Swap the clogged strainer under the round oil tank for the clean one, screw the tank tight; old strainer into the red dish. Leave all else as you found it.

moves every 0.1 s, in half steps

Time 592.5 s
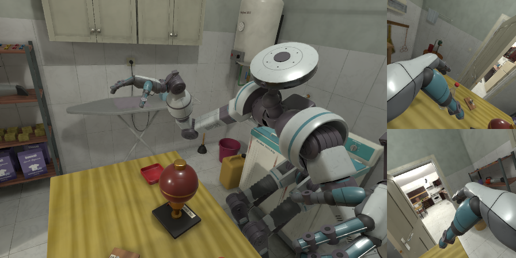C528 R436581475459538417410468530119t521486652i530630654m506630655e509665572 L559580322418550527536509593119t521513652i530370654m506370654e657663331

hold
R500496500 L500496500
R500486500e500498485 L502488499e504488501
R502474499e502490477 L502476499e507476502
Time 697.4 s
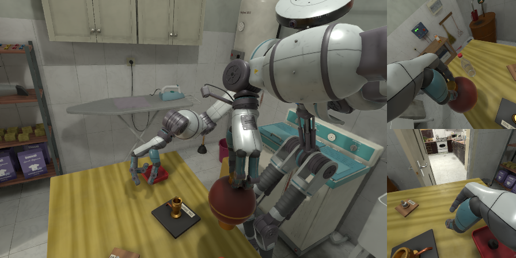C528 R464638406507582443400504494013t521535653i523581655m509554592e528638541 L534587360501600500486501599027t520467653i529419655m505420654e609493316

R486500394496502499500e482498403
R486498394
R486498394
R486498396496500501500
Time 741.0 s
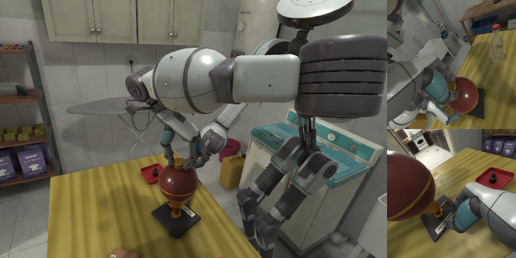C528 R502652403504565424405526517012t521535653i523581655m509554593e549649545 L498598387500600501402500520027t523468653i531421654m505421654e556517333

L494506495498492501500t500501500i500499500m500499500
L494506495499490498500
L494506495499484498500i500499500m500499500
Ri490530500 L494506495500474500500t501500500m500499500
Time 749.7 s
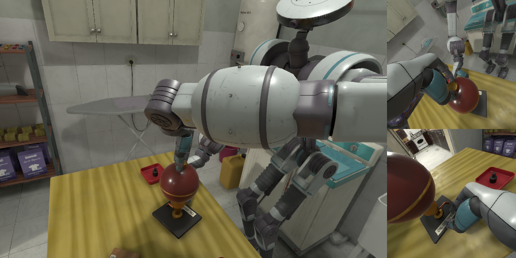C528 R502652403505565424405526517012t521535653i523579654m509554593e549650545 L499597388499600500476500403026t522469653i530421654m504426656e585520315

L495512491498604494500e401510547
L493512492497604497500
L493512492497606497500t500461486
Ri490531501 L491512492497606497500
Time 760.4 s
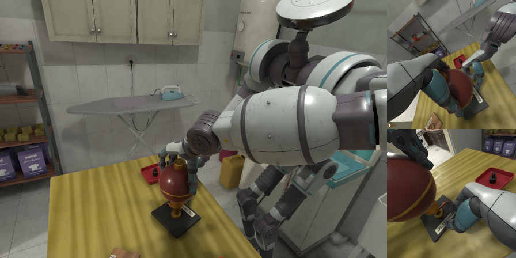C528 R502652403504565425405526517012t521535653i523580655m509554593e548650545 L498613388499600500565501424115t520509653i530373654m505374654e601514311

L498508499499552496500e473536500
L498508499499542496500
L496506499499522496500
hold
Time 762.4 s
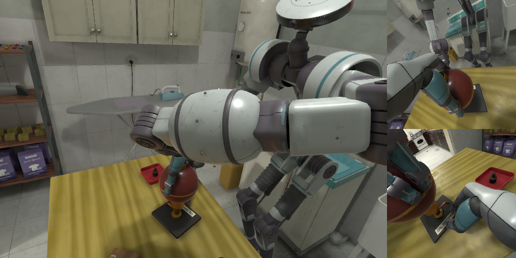C528 R502652403504565424405526517012t521535653i523580654m509554593e549650545 L498613387500600501452501412115t521510653i530374655m505375654e576526318

L497506497498540499500
L497506497498540499500
Ri490530501 L497506497498540499500
L497506497498540499500
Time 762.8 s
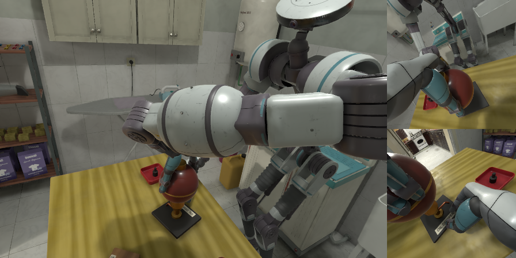C528 R502652403504565424405526517012t521535653i523579654m509554593e549650545 L498613387500600501430500429115t522510653i529374655m505375654e569525322

L497506497498538499500
L497506497498530499500t499455503
Ri490530501 L495504497500500500500t495455503
hold
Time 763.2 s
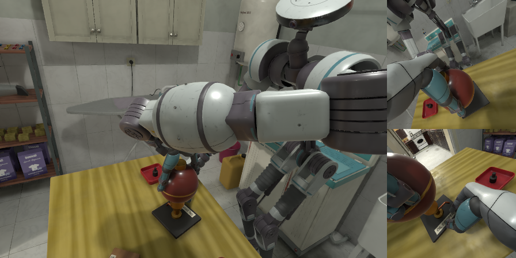C528 R502652403505565424405526517011t521535653i523579654m509554593e549650545 L498613388500600501423500437115t526510653i529374655m505376654e566525324

Lt492455503
hold
hold
L495504497500504500500
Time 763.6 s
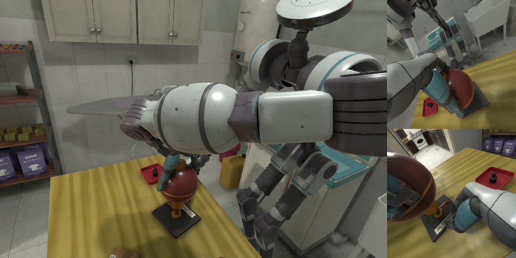C528 R502652403505565424405526517011t521535653i523579654m509554593e549650545 L498613387500600501424501435115t522510653i529374655m506375654e566525324

L495504497500510500500
L495504497500518500500i500525505
L495504497500524500500
L495504497499526498500
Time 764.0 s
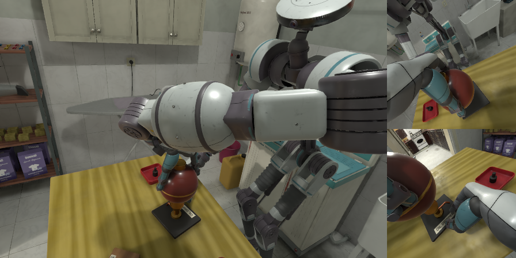C528 R502652403505565424405526517011t521535653i523578654m509554593e549650545 L498613388500600502418501443115t526511653i528374655m504377655e565525325

L495504497500498500500t491455502
Lt489454502i503525504m503516500
Ri489532501
hold
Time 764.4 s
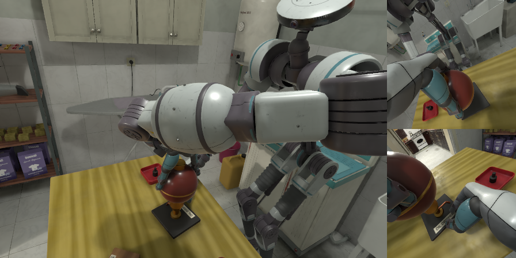C528 R502652403505565425405526517011t521535653i523578654m509554593e549650545 L498613387501600502421502439116t520512652i530375655m507377655e565526325

Lt496453503i500523504
hold
Ri489533501 L495504497499508502500
L495504497499514502500t498453504i499522504
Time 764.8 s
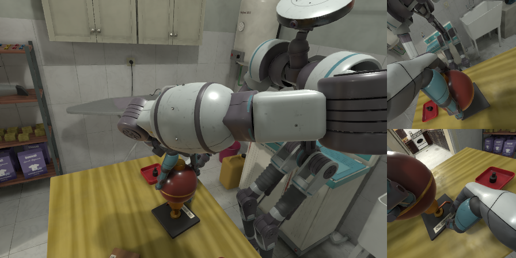C528 R502652403505565424405526517011t521535653i523578654m509554593e549650545 L498613387502600502420503440116t519513652i531375655m507378655e564526325

L493504498499518504500
L495504497499520504500
Ri489534501 L495504497499516502500
hold
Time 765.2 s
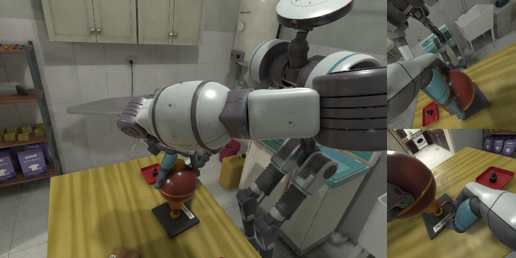C528 R502652403505565424405527517011t521535653i524577654m509554593e549650545 L498613388501600502415502447116t523513652i529376655m506378655e563525326

hold
Ri489535501 L497506497499504502500t495459504i501518503m501512500
Ri489536501 L497506497499502502500t498483504i500507502m500505501
L497504497499500502500t501500500i500499500m499500500
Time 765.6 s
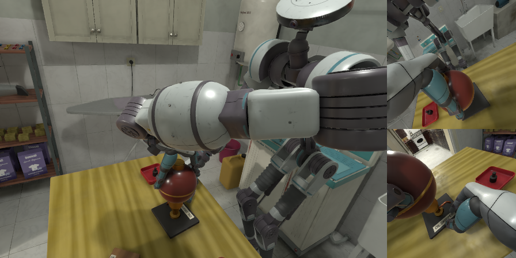C528 R502652403505565424405527517011t521535653i524577654m509554593e549650545 L498613387501600502416502447117t521515652i529376655m506378655e563525326

Ri489537500 L497504497499498502500t502500500m500499500
Lt502500500i500498499
R496542499i489537500 L495500497t501500500i500498499m500499500
R496528499i489538500 L495488497501496502500t501501499i500496499m500498500
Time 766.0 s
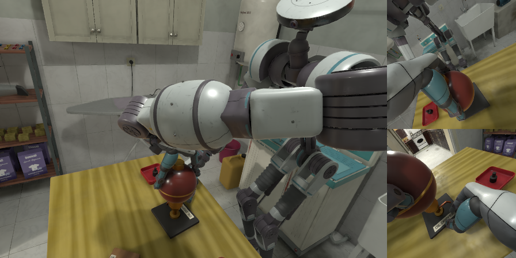C528 R502652403505565424405526517011t521535653i523578654m509554593e549650545 L498613387500600502416501446119t522517651i529376655m506377655e564525326

R496510501 L495472497501492502500t500505497i500487495m500493500
R493488512i489537499 L495450497500488500500t499509494i500481491m500486495
R489466528e478486509 L498434499498484501500i501483492m500486494
R488448551505502494500i492519497e472478527 L498414501498480501500t502504497i501493495
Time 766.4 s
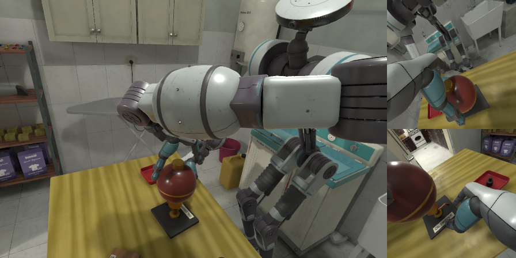C528 R501646406506567426406528518029t521535653i519615655m509554593e547649545 L497601387499600501422500438119t522525645i529362650m506363650e567520324

R488432568i498488500e472474539 L501404504498478501500t498500500
R493426575503500497500i503470501e474472547 L502404501498478501500t497498501i500500498
R493430575503500497500i504470500e472472548 L504418501500480500500t497500500i500499499
R491434569503500497500i503480499 L500432500500484500500t502500500
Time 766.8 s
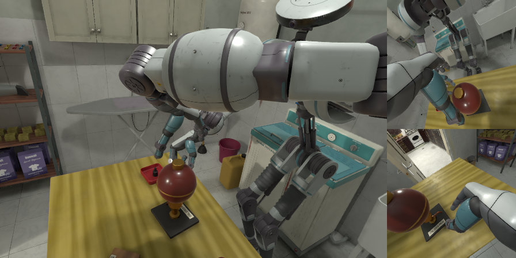C528 R499631422507568427406530519015t521535653i522586656m509554593e541643554 L498582387498600500432499427119t520524646i530361648m506360649e574511323

R493446560 L498454499500488500500t502500500
R493456548501498498500i500497499 L498476501
R496468537501498498500 L500492500
R497482520
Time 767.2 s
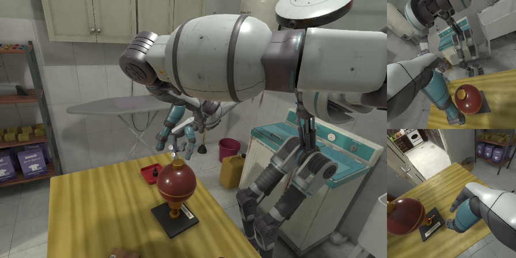C528 R498623431508568428407531519012t521535653i523581655m509554593e538640561 L498576387498600500435498424119t522523646i530361648m506360649e576509322

hold
R500502500
hold
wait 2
L501502502
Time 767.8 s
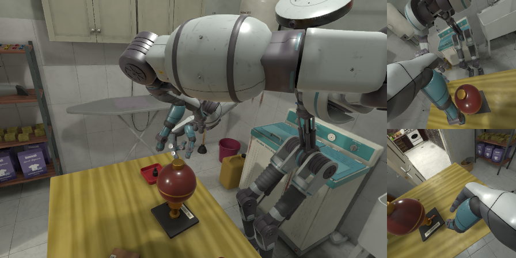C528 R498622431508569428407531519012t521535653i523581655m509554593e537639561 L498577387498600500435499424119t522523646i530361648m506360649e576509322

R498504501 L503502503
hold
L502500501
hold
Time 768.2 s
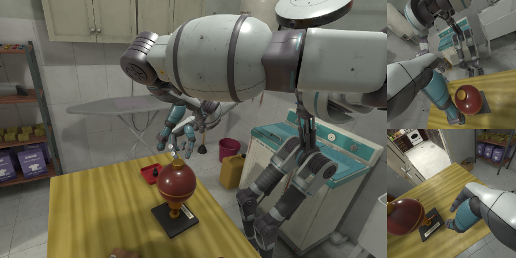C528 R498623431508569428407531519012t521535653i523581655m509554593e537639561 L498577388498600500435498424119t522523646i530361648m506360649e576509322

hold
hold
hold
hold
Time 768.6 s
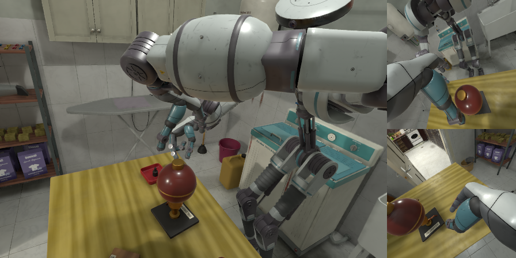C528 R498623431508569428407531519012t521535653i523581655m509554593e537639561 L498577388498600500435499424119t522523646i530361648m506360649e576509322

hold
hold
hold
hold
